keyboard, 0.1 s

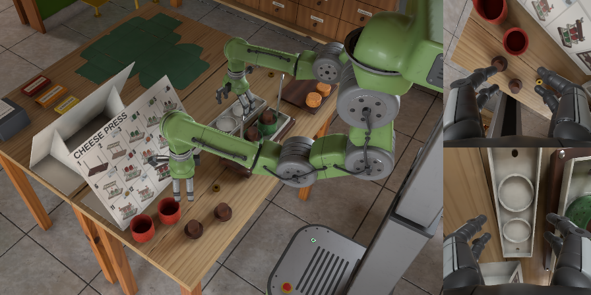R 52 1131 1160, 0 100 0, 76 0 -64, 101, tips 19 -59 147, 18 58 146, -18 58 147, -18 -58 147. L -104 1048 741, 1 100 1, -3 -1 100, 66, tips 19 41 147, 18 -41 147, -18 -41 146, -18 41 147. Base. Camera 1203, 0 76 65, 100 0 0

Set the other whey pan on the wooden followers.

L> a24 f6 s13 q1 z5
